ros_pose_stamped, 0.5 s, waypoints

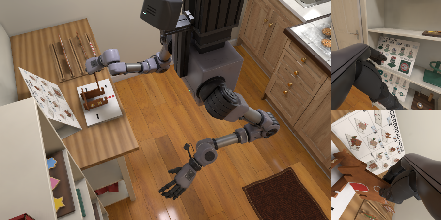R 430 -454 278, 0 -59 -80, 100 -1 0, 2, tips 15 38 124, 21 55 125, 5 55 125, -12 43 56, -28 40 51. L 297 302 244, 63 -29 -72, -63 -73 -25, 96, tips 15 12 123, 26 -105 124, 5 -106 125, -16 -106 122, -40 -102 103. Base. Camera 472 724 1425, -22 -54 -81, -92 39 -1
right_pose: {position: {x: 0.4301, y: -0.4541, z: 0.2782}, orientation: {x: 0.676, y: 0.668, z: -0.221, w: 0.221}}
right_gripper: {position: 0.0018}
right_thumb: {thumb_x: 0.0150, thumb_y: 0.0380, thumb_z: 0.1239}
right_index: {index_x: 0.0211, index_y: 0.0550, index_z: 0.1250}
right_middle: {middle_x: 0.0050, middle_y: 0.0545, middle_z: 0.1252}
right_ring: {ring_x: -0.0118, ring_y: 0.0427, ring_z: 0.0561}
right_little: {little_x: -0.0277, little_y: 0.0401, little_z: 0.0509}
left_pose: {position: {x: 0.2972, y: 0.3015, z: 0.2442}, orientation: {x: 0.854, y: -0.364, z: 0.372, w: 0.010}}
left_gripper: {position: 0.0960}
left_thumb: {thumb_x: 0.0150, thumb_y: 0.0120, thumb_z: 0.1231}
left_index: {index_x: 0.0259, index_y: -0.1054, index_z: 0.1244}
left_middle: {middle_x: 0.0050, middle_y: -0.1062, middle_z: 0.1253}
left_ring: {ring_x: -0.0161, ring_y: -0.1064, ring_z: 0.1217}
left_little: {little_x: -0.0397, little_y: -0.1021, little_z: 0.1032}
base: {forward: 0.0000, left: 0.0000, turn_left: 0.000}

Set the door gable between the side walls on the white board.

right_pose: {position: {x: 0.4302, y: -0.4554, z: 0.2792}, orientation: {x: 0.676, y: 0.667, z: -0.221, w: 0.221}}
right_gripper: {position: 0.0000}
right_thumb: {thumb_x: 0.0168, thumb_y: 0.0546, thumb_z: 0.1180}
right_index: {index_x: 0.0201, index_y: 0.0468, index_z: 0.1222}
right_middle: {middle_x: 0.0050, middle_y: 0.0466, middle_z: 0.1210}
right_ring: {ring_x: -0.0117, ring_y: 0.0428, ring_z: 0.0562}
right_little: {little_x: -0.0275, little_y: 0.0402, little_z: 0.0508}
left_pose: {position: {x: 0.2973, y: 0.3004, z: 0.2440}, orientation: {x: 0.854, y: -0.364, z: 0.372, w: 0.010}}
base: {forward: -0.0030, left: 0.0079, turn_left: 0.000}
